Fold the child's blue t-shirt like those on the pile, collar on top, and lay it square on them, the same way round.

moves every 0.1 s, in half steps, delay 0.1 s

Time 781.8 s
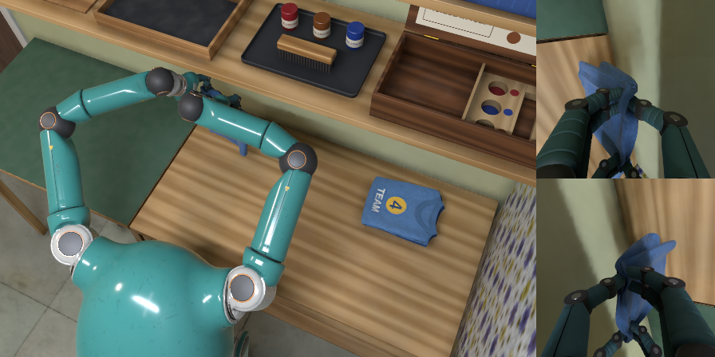C559 R458812495536578551448562441000t500491643i512508644m488509644e502777429 L435810515536579551552438559000t500508642i512491644m488491644e344780467

hold
hold
hold
B500499496
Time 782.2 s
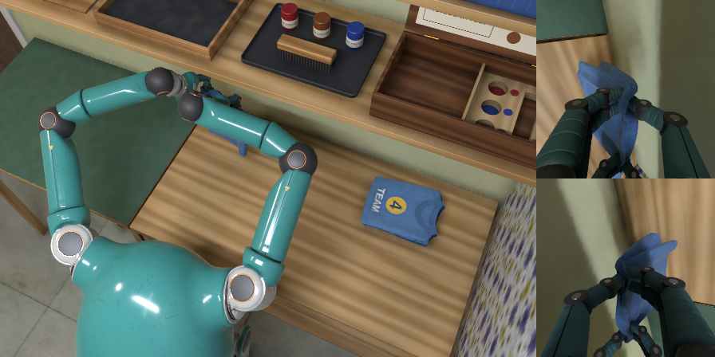C559 R458812495536578551448562441000t500491643i512508644m488509644e502777429 L435810515536579551552438559000t500508642i512491644m488491644e344780467

B501497488
B502494477
B502492467
B503489458
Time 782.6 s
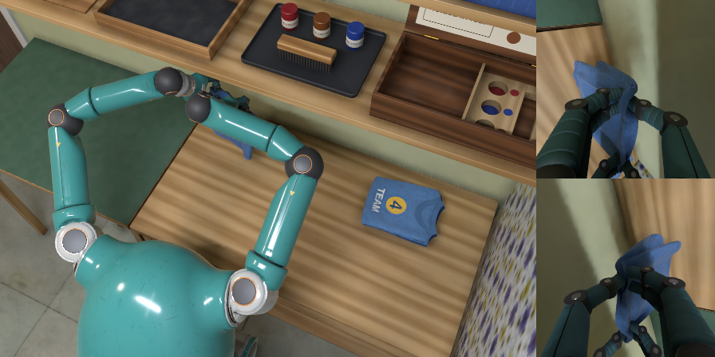C559 R467812492538578549445562444000t500491642i512508644m488509644e506777426 L445810514538578549555438556000t500508642i512491644m488491644e349780469

B504487450
B504485443
B504483436
B504482430
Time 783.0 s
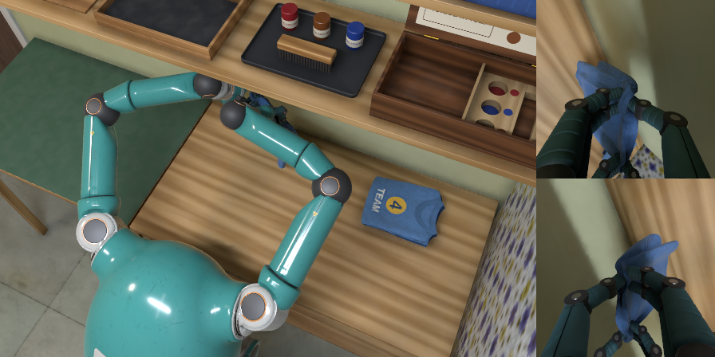C559 R494812481545578542437562453000t500492642i512508644m488509644e521777410 L476810506545579542563438547000t500508642i512491644m488491644e373780476

B504481426
B505480424
B505480422
B505480421
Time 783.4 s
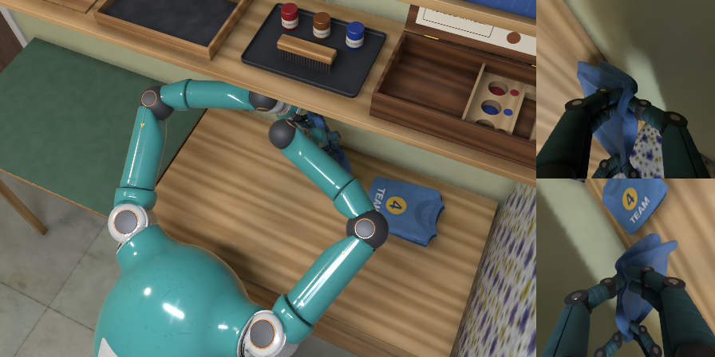C559 R529812457554578531428562469000t500492642i512508644m488509644e539777383 L517810486554579530573438531000t500508642i512491644m488491644e409780481

B505480423
B505481426
B504482429
B504483434
